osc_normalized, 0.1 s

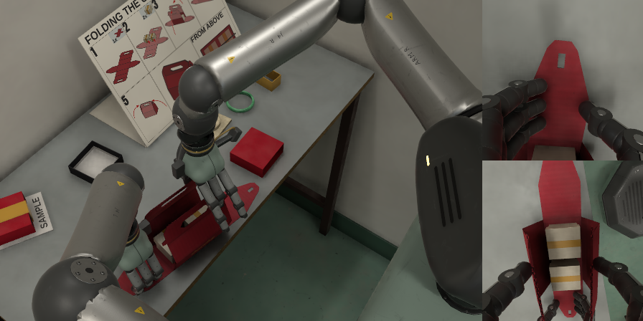R 535 -135 132, 1 1 -100, -97 23 -1, 64, tips 0 -42 145, 23 96 134, 0 40 148, -23 96 135. L 581 36 20, 0 -1 -100, 98 -22 0, 34, tips 0 26 145, 23 -25 147, 0 -25 147, -23 -24 146. Base. Camera 101 373 1089, 34 -51 -79, -83 -55 0

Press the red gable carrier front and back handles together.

[0.000, 0.000, 0.000, 0.000, 0.000, 0.000, 0.09, 0.000, 0.019, -0.003, 0.000, -0.013, 0.009, 0.000, -0.011, -0.005, 0.000, -0.011, 0.006, 0.000, 0.000, 0.000, 0.000, 0.000, 0.000, 0.48, 0.000, 0.000, 0.000, 0.000, 0.000, 0.000, 0.000, 0.000, 0.000, 0.000, 0.000, 0.000, 0.000, 0.000, 0.000]
